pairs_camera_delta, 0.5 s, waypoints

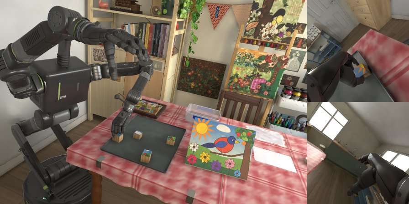R -64 -93 556, 46 89 7, 78 -36 -52, 96, tips 15 -12 123, 21 106 124, 4 106 125, -13 107 122, -28 104 102. L -196 174 1163, -13 90 41, 49 -30 82, 24, tips 15 -20 124, 15 -73 125, 6 -44 74, -10 -40 66, -21 -39 59. Base. Camera 702, 12 -90 -41

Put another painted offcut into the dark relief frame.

R: position x=-1 y=+0 z=-1 thumb thumb_x=+0 thumb_y=+0 thumb_z=+0 index index_x=+0 index_y=+0 index_z=+0 middle middle_x=+0 middle_y=+0 middle_z=+0 ring ring_x=+0 ring_y=+0 ring_z=+0 little little_x=+0 little_y=+0 little_z=+0 | L: position x=+0 y=+2 z=+1 rotation rx=+0.2 ry=-0.3 rz=-0.7 grip=-19 thumb thumb_x=+1 thumb_y=-18 thumb_z=-3 index index_x=+2 index_y=+18 index_z=-4 middle middle_x=+0 middle_y=+0 middle_z=-3 ring ring_x=+0 ring_y=+0 ring_z=-3 little little_x=+1 little_y=+0 little_z=-3 | base forward=+0 left=+0 turn_left=+0.0
